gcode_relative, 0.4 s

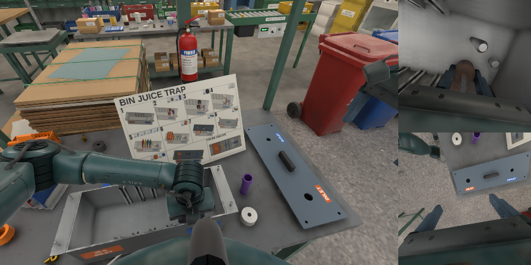R 380 -333 317, 0 0 -100, 97 25 0, 110. L 319 33 29, -1 1 -100, 26 -97 -1, 43. Base. Camera 111 3 573, 72 2 -69, 3 -100 0

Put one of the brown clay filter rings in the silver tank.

T2 G91 G1 X-0.2 Y0.0 Z-0.7 A0.0 B0.0 C0.0 S56.3
